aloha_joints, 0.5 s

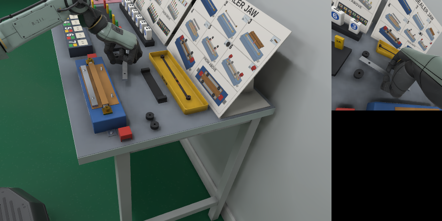R joints -11 18 85 -24 -71 38, 701 56 822, 5 -2 -100, 90 -43 5, 3, tips 22 39 128, 24 69 130, 8 54 76, -13 51 67. Torso joints 667. Base. Camera 375 -690 1361, 42 60 -68, 86 -51 7
[-0.195, 0.309, 1.489, -0.421, -1.237, 0.668, 0.03, 0.022, 0.039, 0.128, 0.024, 0.069, 0.130, 0.008, 0.054, 0.076, -0.013, 0.051, 0.067, 0.667, 0.000, 0.000, 0.000]

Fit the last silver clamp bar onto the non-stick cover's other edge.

[-0.146, 0.269, 1.700, -0.341, -1.361, 0.513, 0.00, 0.023, 0.046, 0.125, 0.025, 0.063, 0.127, 0.008, 0.054, 0.076, -0.013, 0.051, 0.067, 0.666, 0.000, 0.000, 0.000]
